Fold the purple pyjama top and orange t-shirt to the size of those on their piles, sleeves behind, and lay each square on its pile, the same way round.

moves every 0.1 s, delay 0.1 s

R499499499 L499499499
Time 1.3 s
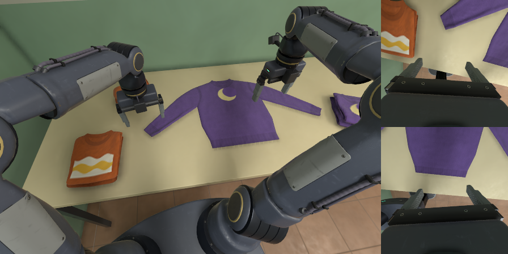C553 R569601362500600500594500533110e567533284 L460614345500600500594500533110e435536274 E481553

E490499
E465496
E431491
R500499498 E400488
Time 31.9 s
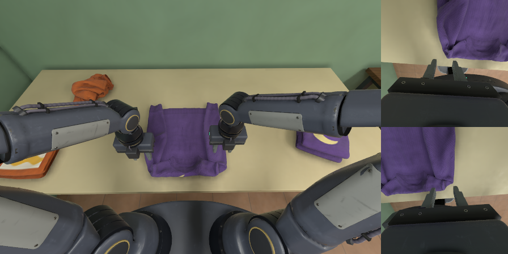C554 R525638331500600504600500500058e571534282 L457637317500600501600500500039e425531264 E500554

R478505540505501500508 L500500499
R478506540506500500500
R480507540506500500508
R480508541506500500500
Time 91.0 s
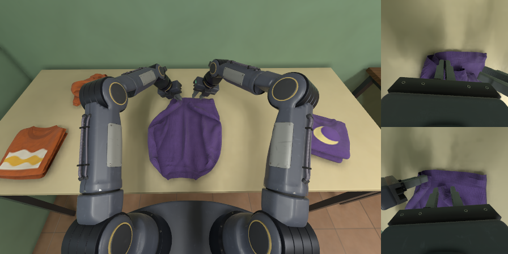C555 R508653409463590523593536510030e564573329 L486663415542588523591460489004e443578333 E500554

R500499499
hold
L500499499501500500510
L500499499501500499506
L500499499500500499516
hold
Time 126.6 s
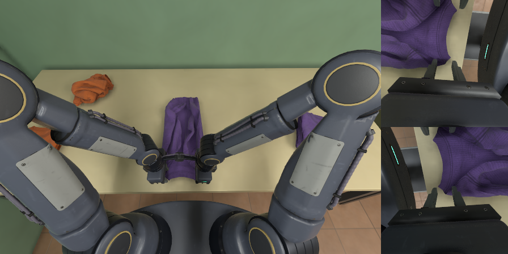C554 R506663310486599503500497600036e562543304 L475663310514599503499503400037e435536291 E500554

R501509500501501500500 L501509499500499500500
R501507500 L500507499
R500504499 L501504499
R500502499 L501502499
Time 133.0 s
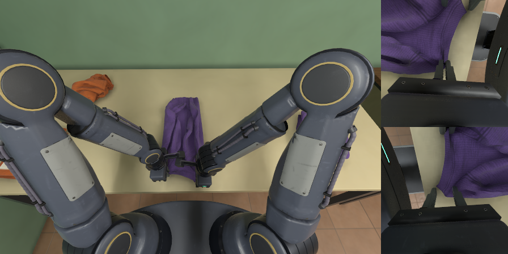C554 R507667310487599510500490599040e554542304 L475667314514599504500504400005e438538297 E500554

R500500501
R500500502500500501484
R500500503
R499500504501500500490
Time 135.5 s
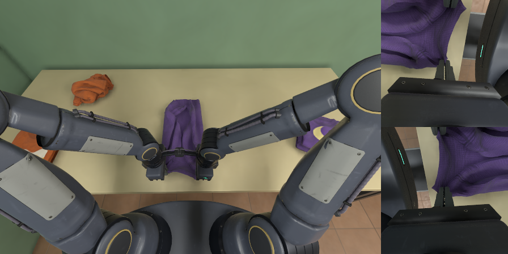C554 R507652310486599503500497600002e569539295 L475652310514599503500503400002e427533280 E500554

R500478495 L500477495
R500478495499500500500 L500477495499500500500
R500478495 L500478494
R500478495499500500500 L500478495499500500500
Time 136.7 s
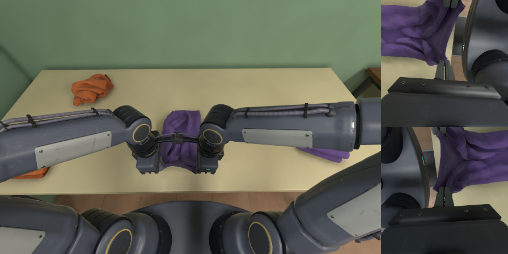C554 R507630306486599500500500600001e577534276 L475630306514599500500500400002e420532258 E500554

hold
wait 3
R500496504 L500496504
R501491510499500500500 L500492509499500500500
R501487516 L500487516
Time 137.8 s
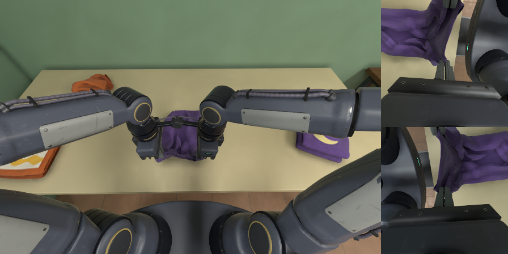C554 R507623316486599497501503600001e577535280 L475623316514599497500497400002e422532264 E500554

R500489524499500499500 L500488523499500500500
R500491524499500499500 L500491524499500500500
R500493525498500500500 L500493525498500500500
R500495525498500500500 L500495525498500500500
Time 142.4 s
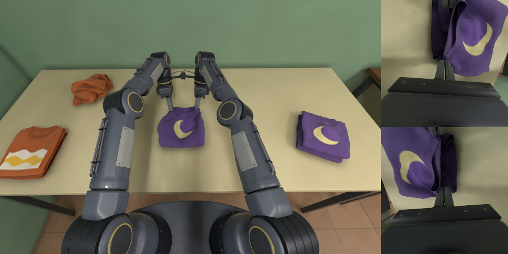C555 R507657392486592463500537593001e535603338 L476658392514592463499463407002e450591337 E500554

hold
R500504498 L500504499
R501508498500500500510 L499507500500499500510
R501509498500500500506 L499508501499499500505
R502505498500500500514 L500505501499500501513
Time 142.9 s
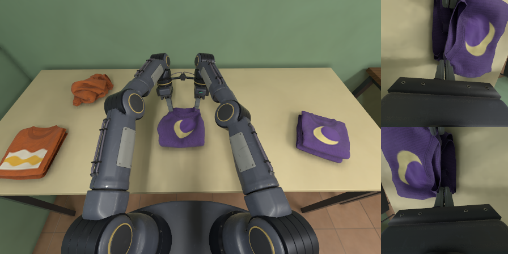C555 R507660393486592463500537593011e534606338 L476660392514592463500462407004e451594338 E500554

hold
R500500497500500500508 L500500499500500500507
hold
R501500497
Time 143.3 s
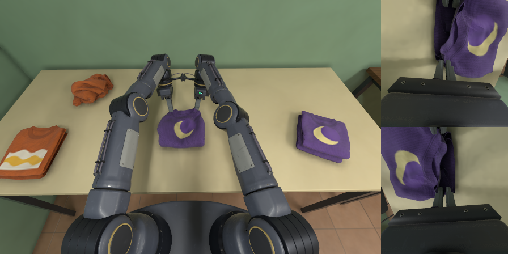C555 R507661393486592463500537593019e533608338 L476661393514592462500462408019e453597338 E500554

hold
hold
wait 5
R501495499501500500504 L500493502502500500504
R501494500502500500500 L500487506503500500500
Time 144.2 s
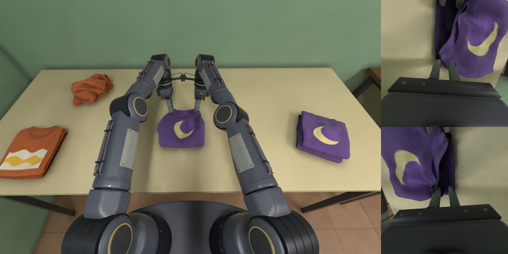C555 R507661393486592463500537593019e533607337 L476661393514592462500462408019e453597338 E500554

L500489504503500500500
L500496500
hold
hold
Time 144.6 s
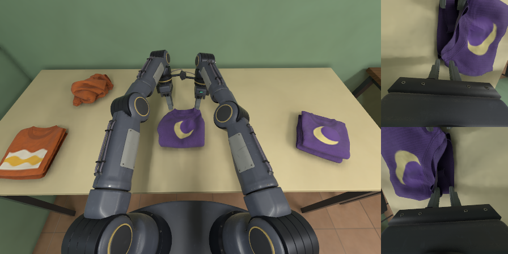C555 R507660393486592464500536593023e533606338 L476657395514593465500465406023e454597338 E500554

hold
hold
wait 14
R500496500503500500500 L500497498503500500500
R500491502507500500504 L499495498507500500504
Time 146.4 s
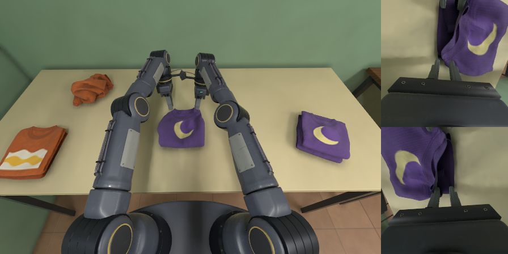C555 R507660394486593466500535594023e535604337 L476657395514593466500466406023e453595338 E500554

R502485501512500501500e546454498 L498490498511500500500
R503482499515500501515e546453492 L498487497514500500514
R505479495517500503500e546453487 L496483494516500498500
R507479490516500505521e546457482 L492480490516500495526
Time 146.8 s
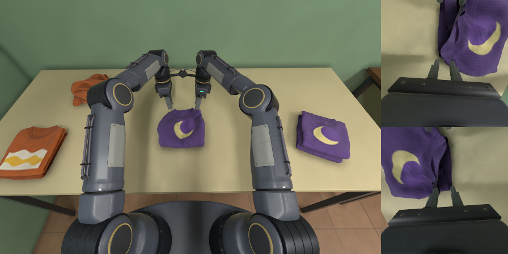C555 R509651394484598488500512599045e554584334 L474652394516598487500487401044e443574331 E500554

R511479484513500506500 L489479484513500494500
R512482480510500506509 L488482480510500494509
R511487480506500505500 L489486480506500495500
R508491482502500503500 L492491483502500497500
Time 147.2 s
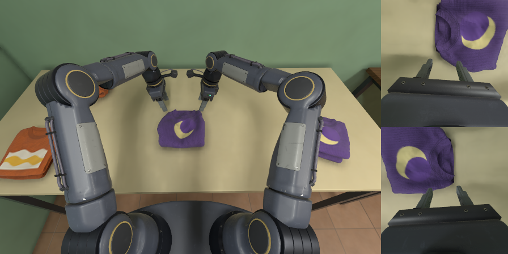C554 R513645387476597501500499600060e571569325 L469645387523597500499500400060e431559319 E500554

R503496490 L497496491
hold
R500500499 L500499499
hold
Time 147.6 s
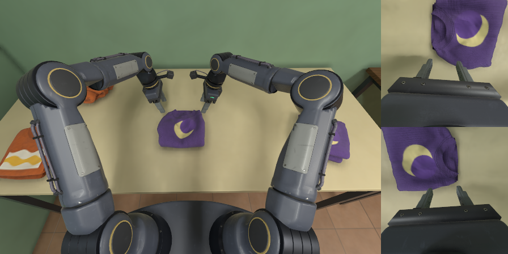C554 R514644385476597500500500600060e573568323 L469644386524597500499500400060e429557317 E500554

hold
hold
hold
L500500500
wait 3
R497501499499500500500 L503501499
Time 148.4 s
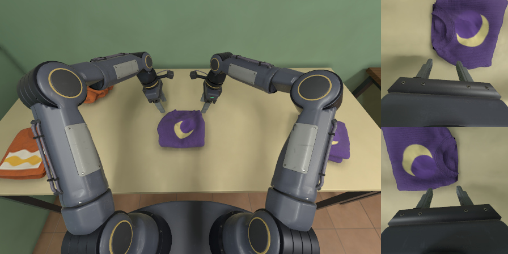C554 R514644385476597500500500600060e573568323 L469644386524597499499500400060e429558318 E500554

R493504499 L507504498499500500500
R490508498498500499500 L511508498498500501500
R488511498498500498500 L513511498498499501500
R488512499498500498500 L512512498498499501500
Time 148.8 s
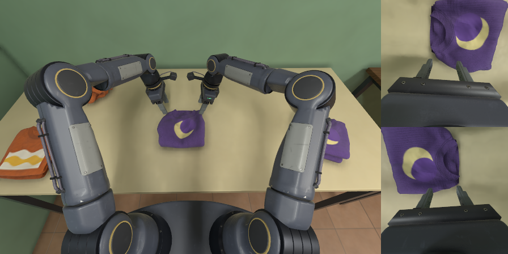C554 R510648385477597497500503600060e570570326 L473648385523597497500497400060e432559320 E500554

R489513499498500499500 L511513498498500501500
R491514498498500499500 L510514498498500501500
R492515498498500499500 L509515498499500501500
R492515498 L508515498499500501500
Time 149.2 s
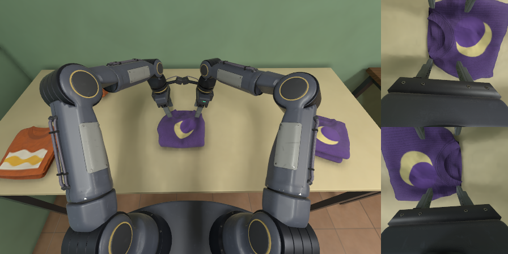C554 R506655385479598494500506600060e565574329 L477655385521598495500495400060e435563323 E500554

R494517498499500500500 L507517498
R497518498 L504517499499500500500
R499516499 L501516499
R500513499 L499513499
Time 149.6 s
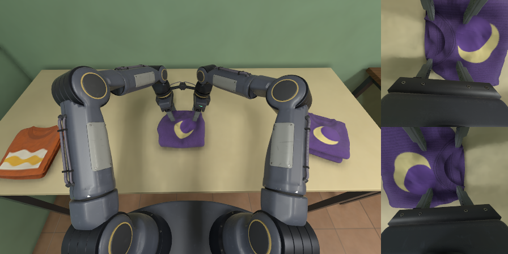C555 R504662384479598493500507600060e564577331 L479662385521597493500493400060e437566326 E500554

R500510499 L500510499
R500505499 L500505499
L500501499
hold
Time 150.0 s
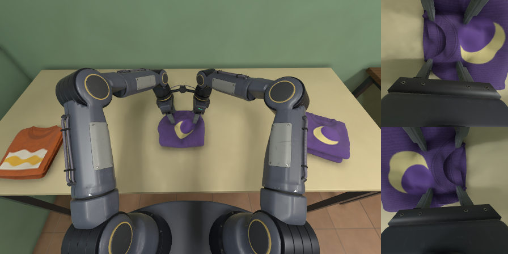C554 R504664384479598493500507600060e564579332 L479664385521598493500493400060e437568327 E500554

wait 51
R500501499 L500501499
R500502499 L501502499
L501503499
R500501499 L501504499
R499502499 L501504499
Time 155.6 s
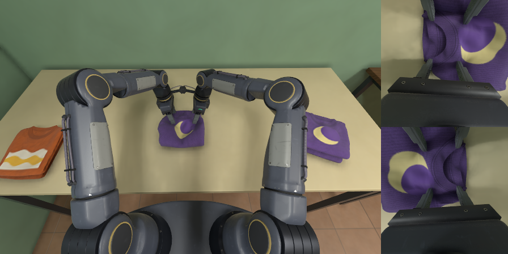C554 R504664384479597493500507600060e564579332 L479665385521598493500493400060e437568327 E500554

R499502499500500500500 L501504498
hold
R500501499
R500502499 L501503499
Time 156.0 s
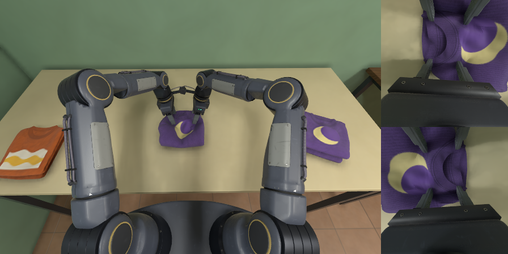C554 R504665385479597493500507600060e563580332 L479666385521598493500493400060e437569328 E500554

hold
R500502499
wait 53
R499502499500500500500
R499502499499500500500 L501503498499500500500
R500502499498500500500 L501503498498500500500
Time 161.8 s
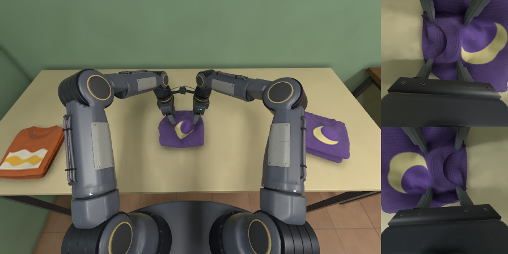C554 R504665385479597492500509600060e563580333 L479666385521597492500492400060e438569328 E500554

R500502499498500500500 L501503498498500500500
R499502498498500500495 L501503497498500500494
R499502497 L501503496498500500500
R500502495499500500490 L501503495498500500490
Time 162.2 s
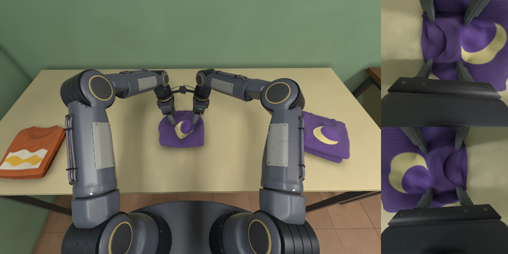C554 R504665384479597490500511599060e562581333 L479666385521597490500490400060e438570328 E500554

R500502495 L501503494498500500500
R500503495498500500490 L500502494498500500490
R500502495498500500490 L500503494498500500490
R500502495498500500490 L500503495498500500495
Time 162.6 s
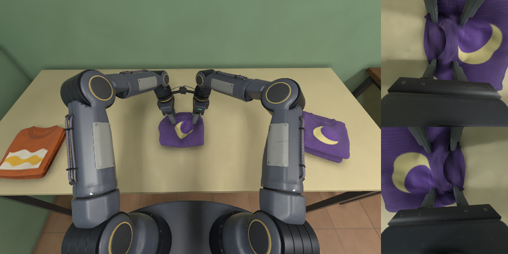C554 R504665383479597488500513599041e562581333 L479666383521597489500488401040e438570328 E500554

R500502495 L500502495
R500502495499500500493 L500503495498500500493
R500502494499500500500 L500503494
R500502495498500500493 L500502495499500500493
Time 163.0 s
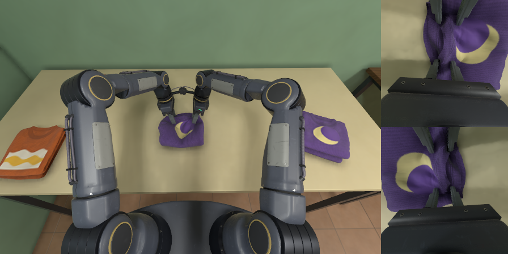C554 R504665382479597486500514599030e563581333 L479666382521597487500486401029e438570328 E500554

R500502495 L500502494498500500500
R500502495499500500492 L500503495498500500493
R500502494499500500500 L500503495
R501502495498500500492 L499502495499500500492
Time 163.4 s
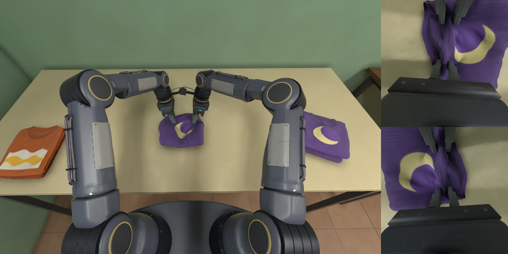C554 R504665380479597485500516599018e563581333 L479666380521597485500485401018e437570328 E500554

R501502495 L499503494498500500500
R500503496499500500494 L500503495498500500494
R500502497499500500493 L500502496499500500493
L500503497500500500495
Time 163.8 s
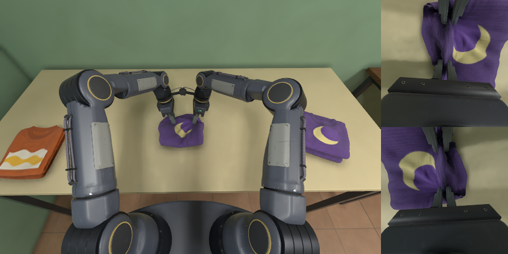C554 R504665379479596483500517598008e563581333 L479666379521596483500483401009e437570328 E500554

L500503497500500500495
L500503498500500500495
R500503498
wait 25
R500499497501500500500 L499499497
R501495496503500500500 L499495496502500501500
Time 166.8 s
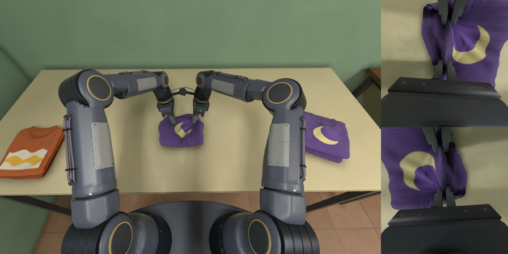C554 R504665379479596483500517598008e563580333 L479666379521596484500483401009e437569328 E500554

R501490495504500499500 L499489495504500501500
R501484495505501499500 L499483494505500501500
R501482495507500500500 L498481494506500500500
R502482494508500500500 L499481494507500500500
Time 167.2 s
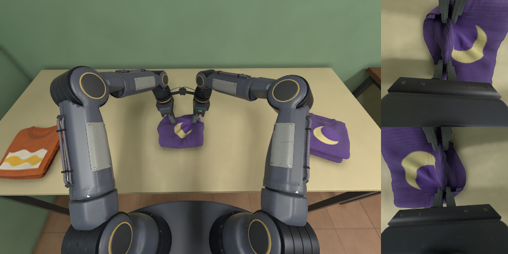C555 R504660377479597491500510600007e566573329 L479660377521597490500490401009e436562323 E500554

R502482494508500500500 L499481494507500500500
R501481493508500500500 L499481494508500500500
R501481493507500500500 L498481493508500500500
R501482492507500500500 L499482493508500500500
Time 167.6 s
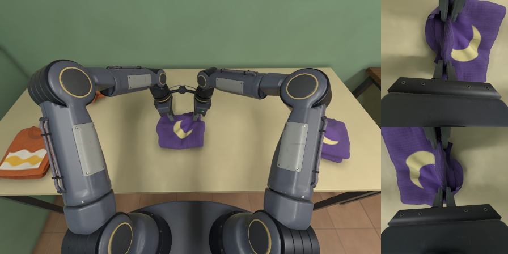C554 R504652375479598502500498600007e568565323 L478652375521598501500501400009e433554315 E500554

R501485494506500500500 L499486494506500500500
R501489495505500500500 L499489495504500500500
R501494497 L499494497502500500500
hold
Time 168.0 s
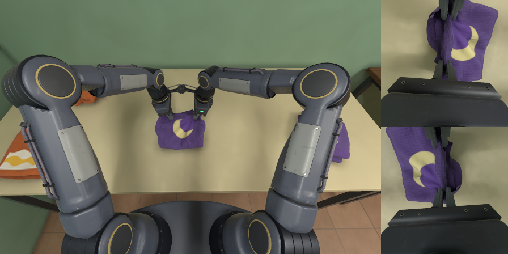C554 R505648373479597508500492600007e570559319 L478648373521598507500507400008e432550311 E500554

hold
hold
hold
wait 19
L500498498501500500500
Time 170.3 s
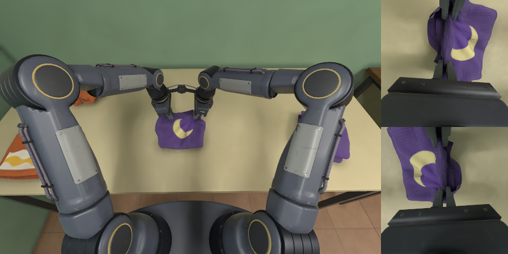C554 R505648373479597508500492600007e570560319 L478648373521598507500507400008e432550311 E500554

R500494496503500500500 L500494495504500500500
R500488491506500500500 L500488491506500501500
R500481486510500499500 L500480486509500501500
R500476483512500499500 L501475483512501500500
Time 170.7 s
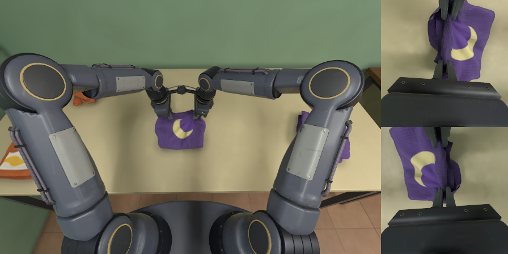C555 R505643370479597516500484599007e571554313 L478643370520597515500516401008e431545304 E500554

R499473483513500500500 L501472483514501500500
R500472484512500500500 L500472484514500500500
R500472485511500500500 L500472485512500500500
R500471486511500500500 L500471486510500500500
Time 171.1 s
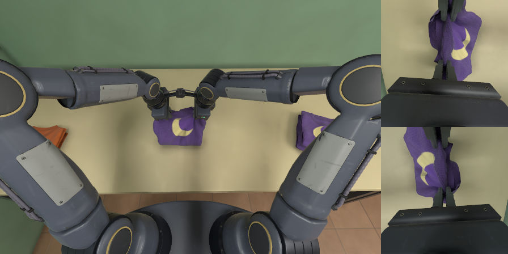C554 R504632364479592533500466594007e571543300 L478632364521592533500534406008e429536289 E500554

R500472487510500500500 L501471487509500500500
R500470487509500500500 L500470487509500500500
R500470488509500500500 L500470487510500500500
R500471489508500500500 L500471488509500500500
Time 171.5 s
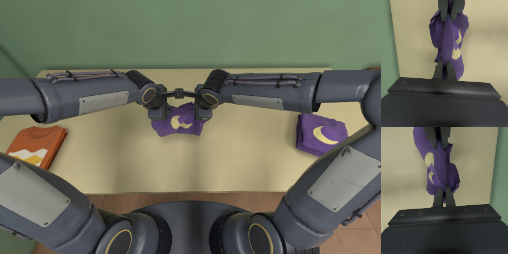C554 R504618358479586547500452588007e573537288 L479618358521586547500548412008e427532275 E500554

R500475491507500500500 L500475491507500500500
R500482494505500500500 L500482494505500500500
R501490497 L500490497
hold
